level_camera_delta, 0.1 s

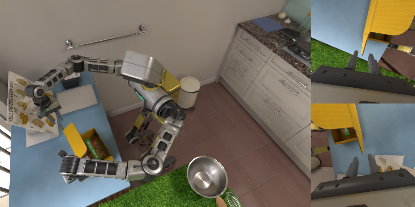R -512 840 508, 13 98 -14, -79 2 -61, 29. L -300 839 233, -10 98 16, 79 -2 61, 31. Base. Camera 1057, 2 80 60, 100 -3 0

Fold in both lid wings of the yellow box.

R502505499500500501500 L501505500500500501500
